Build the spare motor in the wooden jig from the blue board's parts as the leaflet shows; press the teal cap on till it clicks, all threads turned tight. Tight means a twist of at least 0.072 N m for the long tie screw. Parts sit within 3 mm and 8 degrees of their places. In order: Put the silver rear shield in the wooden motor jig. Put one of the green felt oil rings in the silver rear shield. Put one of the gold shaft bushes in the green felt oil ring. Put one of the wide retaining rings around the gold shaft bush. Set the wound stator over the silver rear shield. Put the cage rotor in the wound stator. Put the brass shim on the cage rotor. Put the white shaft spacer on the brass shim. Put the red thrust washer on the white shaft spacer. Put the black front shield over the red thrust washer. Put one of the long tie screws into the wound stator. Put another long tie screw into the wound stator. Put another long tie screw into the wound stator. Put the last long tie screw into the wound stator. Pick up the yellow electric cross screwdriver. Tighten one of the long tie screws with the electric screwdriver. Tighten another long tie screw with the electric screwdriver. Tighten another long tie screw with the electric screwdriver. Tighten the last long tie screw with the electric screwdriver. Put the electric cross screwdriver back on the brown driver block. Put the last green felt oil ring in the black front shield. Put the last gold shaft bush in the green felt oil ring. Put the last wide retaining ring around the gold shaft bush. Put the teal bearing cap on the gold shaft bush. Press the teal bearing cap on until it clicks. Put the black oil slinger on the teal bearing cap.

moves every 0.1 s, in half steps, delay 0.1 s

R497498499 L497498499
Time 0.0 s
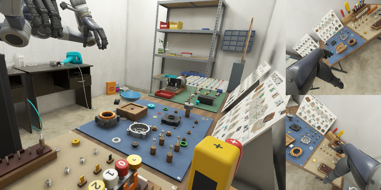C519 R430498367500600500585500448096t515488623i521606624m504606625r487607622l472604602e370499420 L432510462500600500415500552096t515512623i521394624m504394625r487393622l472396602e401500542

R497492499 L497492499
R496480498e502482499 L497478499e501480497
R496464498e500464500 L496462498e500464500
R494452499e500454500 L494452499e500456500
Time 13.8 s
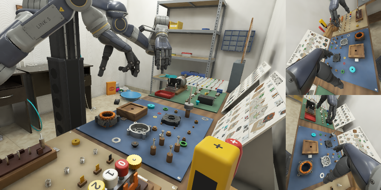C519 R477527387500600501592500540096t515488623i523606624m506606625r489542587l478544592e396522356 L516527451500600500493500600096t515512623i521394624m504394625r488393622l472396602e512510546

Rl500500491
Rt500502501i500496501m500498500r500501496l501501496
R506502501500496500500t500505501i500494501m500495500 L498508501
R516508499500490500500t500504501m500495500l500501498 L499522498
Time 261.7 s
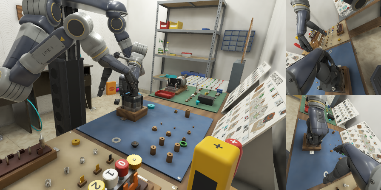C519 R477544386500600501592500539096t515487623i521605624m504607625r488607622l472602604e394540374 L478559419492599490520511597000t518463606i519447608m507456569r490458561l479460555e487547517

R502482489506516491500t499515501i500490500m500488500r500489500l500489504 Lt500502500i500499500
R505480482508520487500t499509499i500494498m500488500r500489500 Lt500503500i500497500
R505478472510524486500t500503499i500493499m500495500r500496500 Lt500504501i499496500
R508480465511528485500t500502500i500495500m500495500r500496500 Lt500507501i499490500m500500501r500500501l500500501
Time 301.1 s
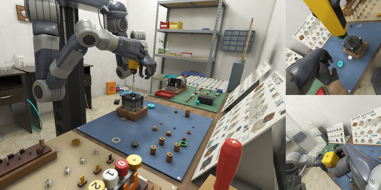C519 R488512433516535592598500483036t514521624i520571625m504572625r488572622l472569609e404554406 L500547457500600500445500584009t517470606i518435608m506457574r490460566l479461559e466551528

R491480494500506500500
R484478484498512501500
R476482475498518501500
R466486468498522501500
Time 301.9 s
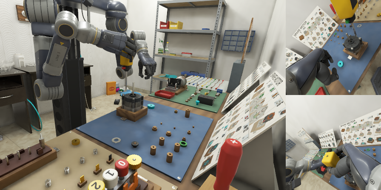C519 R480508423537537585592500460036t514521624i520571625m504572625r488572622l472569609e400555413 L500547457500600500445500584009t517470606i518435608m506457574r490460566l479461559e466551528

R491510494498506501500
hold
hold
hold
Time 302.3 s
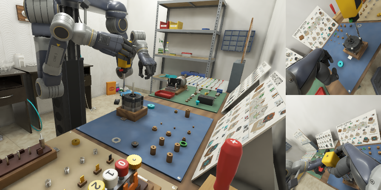C519 R479510422540538584590500457036t514521624i520571625m504572625r488572622l473569609e398555418 L500547457500600500445500584009t517470606i518435608m506457574r490460566l479461559e466551528

hold
Rl499500500
hold
hold
Rt504539486l501499500
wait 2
R497502499
R496504498
R496506498
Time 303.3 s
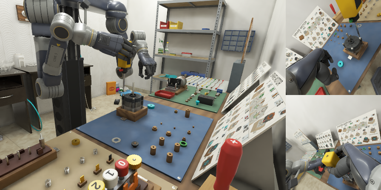C519 R479510422540538584590500457036t514521624i520571625m504572625r488572622l472569609e398555418 L500547457500600500445500584009t517470606i518435608m506457574r490460566l479461559e466551528

R497506499
R498508501
R498508501
hold
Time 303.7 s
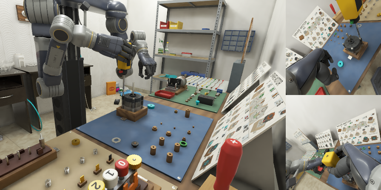C519 R478512422540538584590500457036t514521624i520571625m504572625r488572622l472569609e397555421 L500547457500600500445500584009t517470606i518435608m506457574r490460566l479461559e466551528

hold
hold
R497504499
R498506501
R498508501
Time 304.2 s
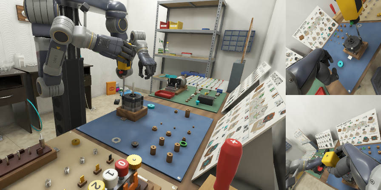C519 R478512422540537584590500457036t515521624i521571625m505572625r488572622l473569609e397555422 L500547457500600500445500584009t517470606i518435608m506457574r490460566l479461559e466551528

R498510501
hold
hold
hold
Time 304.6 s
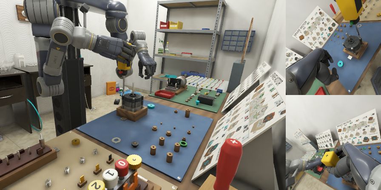C519 R478512422540537584590499457036t516521624i521571625m505572625r488571622l473569609e396554423 L500547457500600500445500584009t517470606i518435608m506457574r490460566l479461559e466551528

R497510499
hold
hold
hold
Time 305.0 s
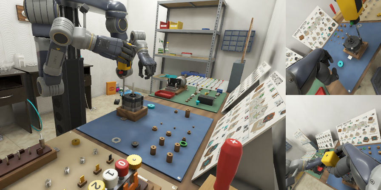C519 R478513422541537584590499457036t517521624i521571625m505572625r488571622l473569609e396554423 L500547457500600500445500584009t517470606i518435608m506457574r490460566l479461559e466551528

hold
hold
R498510501
hold
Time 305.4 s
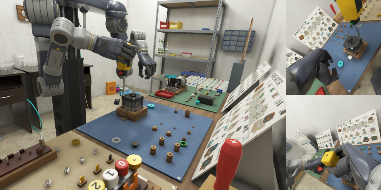C519 R478513422541537584590499457036t517521624i521571625m505572625r488571622l473569609e396554423 L500547457500600500445500584009t517470606i518435608m506457574r490460566l479461559e466551528

hold
hold
hold
hold
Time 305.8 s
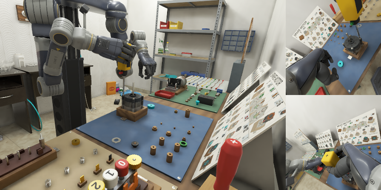C519 R478513422541537584590499457036t517521624i521571625m505572625r488571622l473569609e396554424 L500547457500600500445500584009t517470606i518435608m506457574r490460566l479461559e466551528

R498510501
hold
Rt500538486
hold
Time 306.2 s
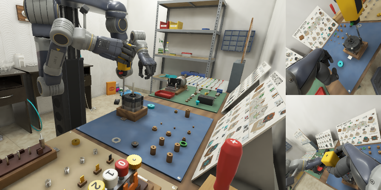C519 R478513422541537584590499457036t517521624i521571625m505572625r488571622l473569609e396554424 L500547457500600500445500584009t517470606i518435608m506457574r490460566l479461559e466551528

hold
hold
hold
hold
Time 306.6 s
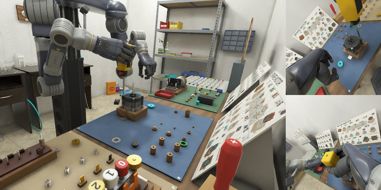C519 R478513422541537584590499457036t516521624i521571625m505572625r488571622l473569609e396554424 L500547457500600500445500584009t517470606i518435608m506457574r490460566l479461559e466551528

R500510500
hold
hold
hold
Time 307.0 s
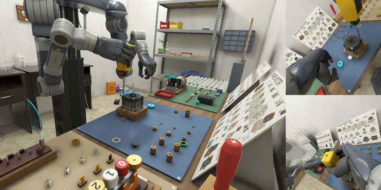C519 R478513422541537584590499457036t516521624i521571625m505572625r488571622l473569609e396554424 L500547457500600500445500584009t517470606i518435608m506457574r490460566l479461559e466551528

R497508499
hold
hold
hold
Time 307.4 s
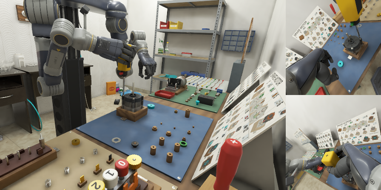C519 R478513422540537584591499458036t516521624i521571625m505572625r488572622l473569609e396554424 L500547457500600500445500584009t517470606i518435608m506457574r490460566l479461559e466551528

hold
Rt501537487r501492497
hold
hold
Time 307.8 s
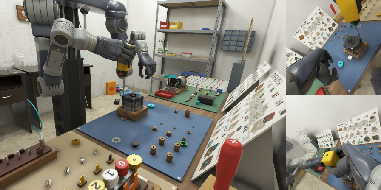C519 R478513422539537585591499459036t515522624i521572625m505573626r489573622l473570609e396554423 L500547457500600500445500584009t517470606i518435608m506457574r490460566l479461559e466551528

R499506498
R499504498498504501500r500493498
R502504499498490501500
R502504499498476501500
R503504498498468501500
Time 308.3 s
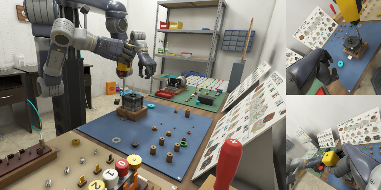C519 R478513422535537586593499462036t515521624i521572625m505572626r489573622l473570609e397555420 L500547457500600500445500584009t517470606i518435608m506457574r490460566l479461559e466551528

R502504499501468502500
R500502500501478502500
hold
R497498502
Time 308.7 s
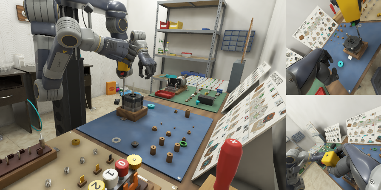C519 R478513421516537592598500482036t516521624i521571625m505572625r489572621l473569609e402554408 L500547457500600500445500584009t517470606i518435608m506457574r490460566l479461559e466551528

R497496502
R497492502
R497490502
R498492501
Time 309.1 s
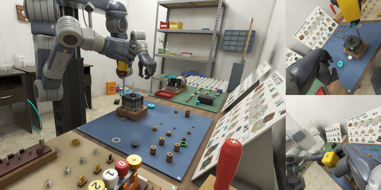C519 R478513422516537592599500483036t514521624i520571625m504572625r489572621l472569609e403554407 L500547457500600500445500584009t517470606i518435608m506457574r490460566l479461559e466551528

hold
Rt503538486m500488496l502499500
hold
hold
R499484496
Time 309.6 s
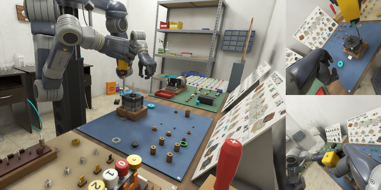C519 R478512422516537592599500483036t514521624i520571625m504572625r489572621l473569609e403554406 L500547457500600500445500584009t517470606i518435608m506457574r490460566l479461559e466551528

R501470484
R509464464e520484435
R517462444500502500500e522476424
R522458426500504500500e527470420
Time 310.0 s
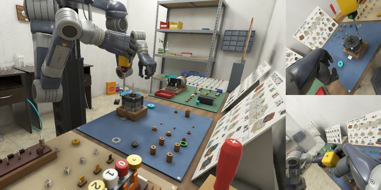C519 R480507418516537591599500483036t514521624i520571625m504572625r489572621l473569609e406552398 L500547457500600500445500584009t517470606i518435608m506457574r490460566l479461559e466551528

R525454417500506500500e530464421
R526456411499508498500e526462426
R527458409499512498500
R527460409500514500500
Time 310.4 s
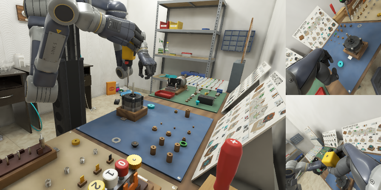C519 R485498400519538591598500479036t514521624i520571625m504572625r489572621l473569609e412544381 L501547457500600500445500584009t517470606i518435608m506457574r490460566l479461559e466551528

R527462409500516500500t504538486r500495499l501500500
R525464410500520500500
R527466409500524500500
R525468407500526500500
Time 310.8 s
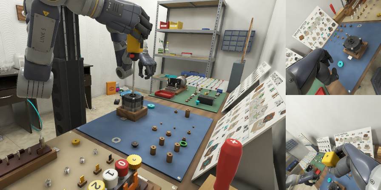C519 R492490379530538588595500468036t515521624i520571625m504572625r488572621l473569609e416536370 L500547457500600500445500584009t517470606i518435608m506457574r490460566l479461559e466551528

R525470407500528500500
R527472409500532500500
R526472411499536498500
R524476412499538498500e497476478
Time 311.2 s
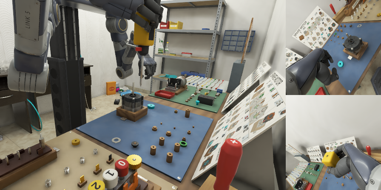C519 R499484358547537580586501449036t515521624i520571625m504572625r488572621l473569609e418528362 L500547456500600500445500584009t517470606i518435608m506457574r490460566l479461559e466551528

R522478416500538500500
R521482422500538500500
R521486429500538500500
R520488435500538500500
